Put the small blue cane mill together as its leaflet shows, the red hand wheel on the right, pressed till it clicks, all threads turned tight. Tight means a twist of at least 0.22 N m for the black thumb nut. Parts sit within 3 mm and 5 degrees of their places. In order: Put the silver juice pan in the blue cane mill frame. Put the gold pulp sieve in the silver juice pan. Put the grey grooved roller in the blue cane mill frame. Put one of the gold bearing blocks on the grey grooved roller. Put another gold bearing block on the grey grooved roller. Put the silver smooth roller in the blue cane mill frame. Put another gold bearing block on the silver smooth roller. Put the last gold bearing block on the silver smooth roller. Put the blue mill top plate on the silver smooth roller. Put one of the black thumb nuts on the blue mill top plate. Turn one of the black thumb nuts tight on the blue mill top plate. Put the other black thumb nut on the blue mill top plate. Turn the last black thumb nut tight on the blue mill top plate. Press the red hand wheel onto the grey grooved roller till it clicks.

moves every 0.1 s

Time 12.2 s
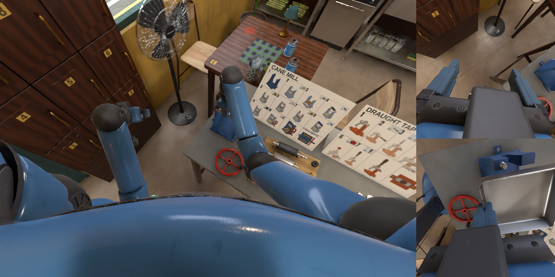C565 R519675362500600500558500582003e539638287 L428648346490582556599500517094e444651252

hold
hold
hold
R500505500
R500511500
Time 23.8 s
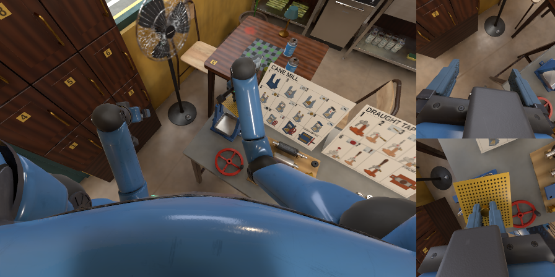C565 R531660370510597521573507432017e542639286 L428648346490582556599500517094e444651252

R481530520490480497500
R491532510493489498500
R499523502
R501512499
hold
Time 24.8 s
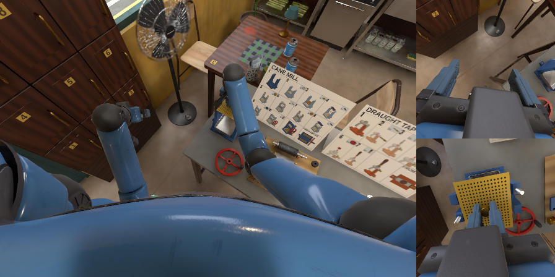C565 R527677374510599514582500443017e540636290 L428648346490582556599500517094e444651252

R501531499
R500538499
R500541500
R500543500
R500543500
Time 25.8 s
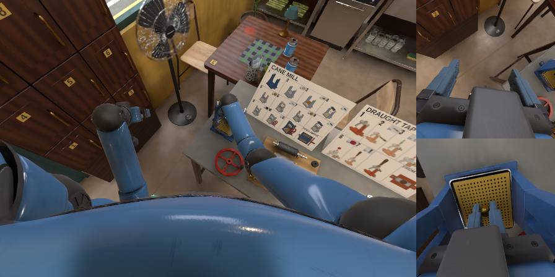C565 R527715374510599514582500443017e540636290 L428648346490582556599500517094e444651252

R500511500500500500515
R500507500
hold
hold
hold
hold
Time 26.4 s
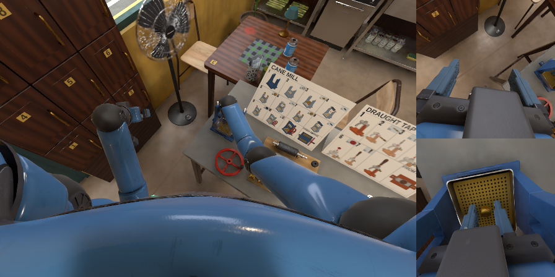C565 R527718374510599514582500443032e539635292 L428648346490582556599500517094e444651252

R500487500
R500473500
R500460499
R500450499
R499444500
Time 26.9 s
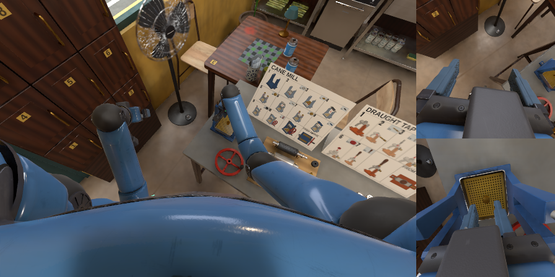C565 R527698374510598514582500443032e540638288 L428648346490582556599500517094e444651252

R499441500
R500440500
R501440500500500499500
R504441498501498500500
R511447494502493500526
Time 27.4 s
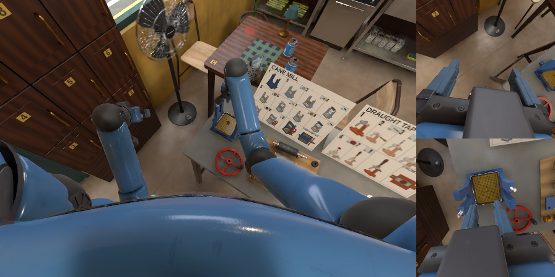C565 R528665373509598517584502445032e540636290 L428649346490582556599500517094e444651252

R527470487502483499500
R542497480501474498500
R548518477496471498500
R547528477492472497500
R545531478492472497500
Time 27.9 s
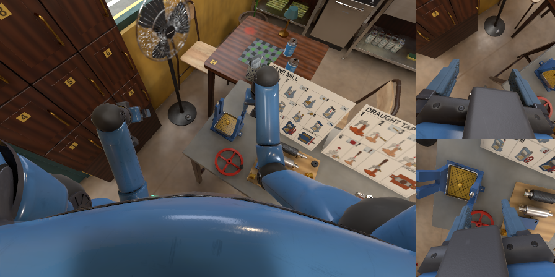C565 R551669362504599514600497492058e549642281 L428648346490582556599500517094e444651252

R544532478493472498500
R544532478495472498500
R544531477496472499500
R545531477497472499500
R545531477497472499500
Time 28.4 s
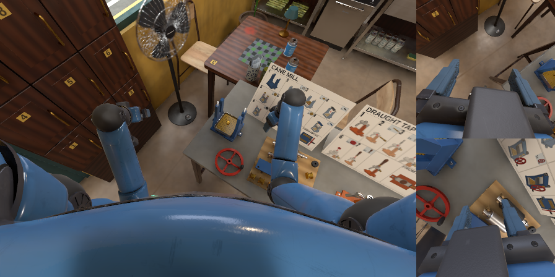C565 R574685350500600507592497540058e558647270 L428648346490582556599500517094e444651252

R545531477497472498500
R545531478497472498500
R542529479497473498500
R538526481497476499500
R530520486498482499500
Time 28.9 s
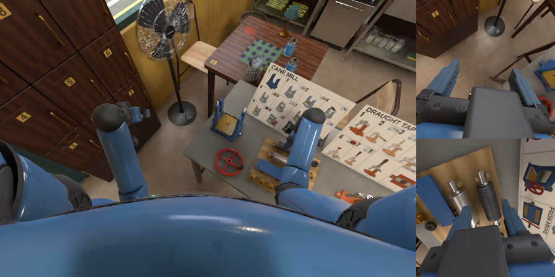C565 R599703337499600501557500582058e563648265 L428648346490582556599500517094e444651252

R520513491499488499500
R509506495499494499500
R502501499500498499500
hold
hold
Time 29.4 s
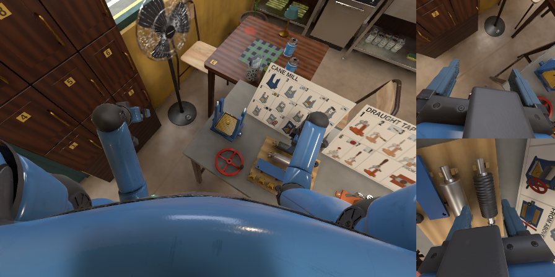C565 R602706335500600500550500587058e564647264 L428648346490582556599500517094e444651252

R501509500
R502520500
R501524501
R500524501
R500521500
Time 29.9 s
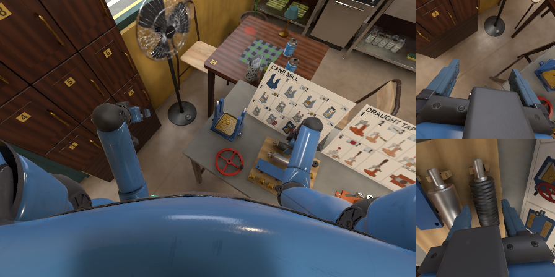C565 R602717335500600500550500586058e565647265 L428648346490582556599500517094e444651252

R500517500
R500510500
hold
hold
R500500500500500500460
R500500500500500500460
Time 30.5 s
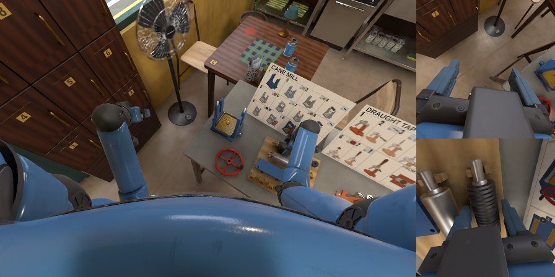C565 R603721335500600500550500586058e565647266 L428648346490582556599500517094e444651252

R500499500500500500460
R500499499500500500460
R500500499500500500460
R500500499500500500490
R500500499500500500490
R500500499499500500490
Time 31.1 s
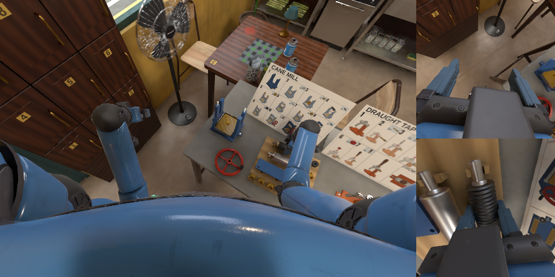C565 R603721335500600500550500586043e565647266 L428648346490582556599500517094e444651252

hold
hold
hold
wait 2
R499488500
R497474501
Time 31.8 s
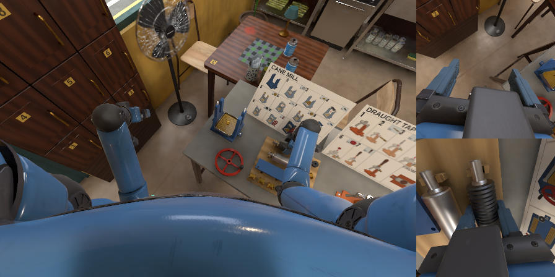C565 R602720335500600500550500586043e565647266 L428648345490582556599500517094e444651252

R489457505
R481446510501501499500
R470443516
R462449520501501500500
R459455523501501500500
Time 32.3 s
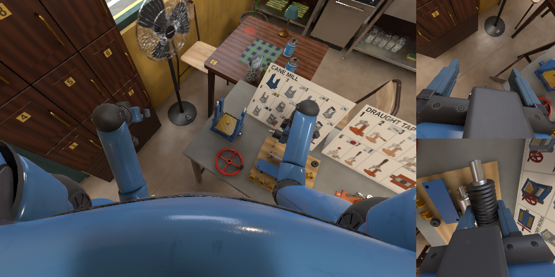C565 R588694342500600499552501585043e562647267 L428648346490582556599500517094e444651252

R458457524502501500500
R458456523504501500500
R457456522507501499500
R456456522511501499500
R456455521513502500500
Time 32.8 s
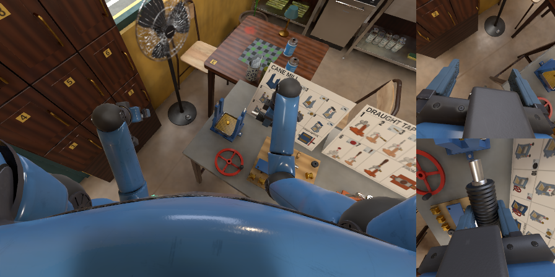C565 R564674354502599511554490584043e556645273 L428648345490582556599500517094e444651252

R457455521513501501500
R457457521513501502500
R457458521512501503500
R457458521510501504500
R456460522508501504500
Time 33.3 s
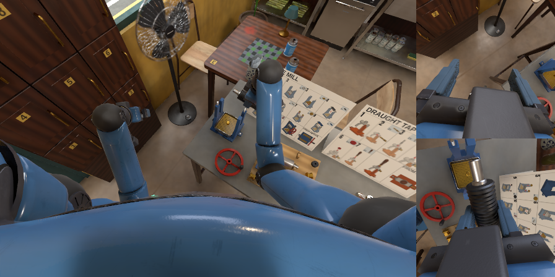C565 R541653367498595531557476579043e548642281 L428648345490582556599500517094e444651252

R456469521504500504500
R465500516494500502500
R476531510484501499500
R488546505478500496500
R498546502479500496500
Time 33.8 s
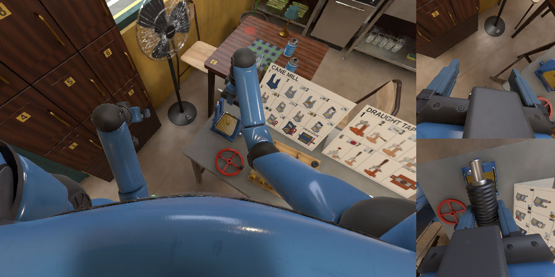C565 R527665374499600507557495582043e542633294 L428649345490582556599500517094e444651251

R502536499488500498500
R502524497
R501513497500500500500
R500507497
R500502498
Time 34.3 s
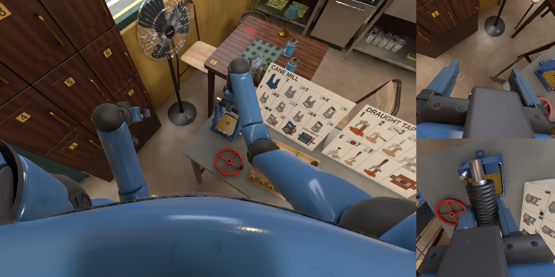C565 R527678374500600500558500582043e541632296 L428648346490582556599500517094e444651252

hold
hold
R500495499
hold
hold
